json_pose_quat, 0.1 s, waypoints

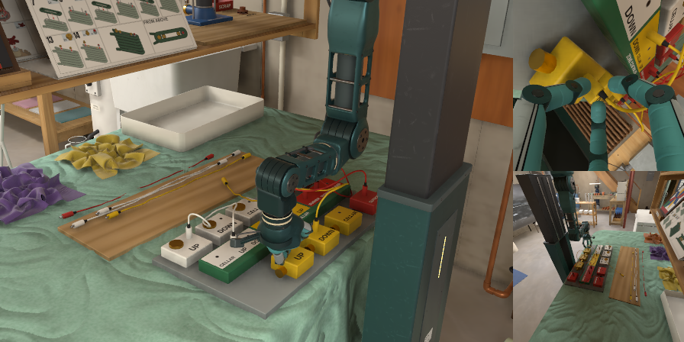R 121 131 876, 25 -70 -67, 21 -64 74, 24, tips 0 -19 153, 19 11 153, -18 11 153. Base. Camera -466 1075 1549, 53 -74 -42, -81 -59 2
{"arm": {"position": [0.121, 0.131, 0.876], "rotation": [0.397, 0.903, 0.146, 0.072], "gripper": 0.024, "thumb": [0.000, -0.019, 0.153], "index": [0.019, 0.011, 0.153], "middle": [-0.018, 0.011, 0.153]}, "base": [0.000, 0.000, 0.000]}

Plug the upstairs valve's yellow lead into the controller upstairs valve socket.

{"arm": {"position": [0.118, 0.141, 0.886], "rotation": [0.391, 0.906, 0.149, 0.071], "gripper": 0.022, "index": [0.016, 0.010, 0.153], "middle": [-0.017, 0.010, 0.154]}, "base": [-0.001, 0.000, 0.000]}
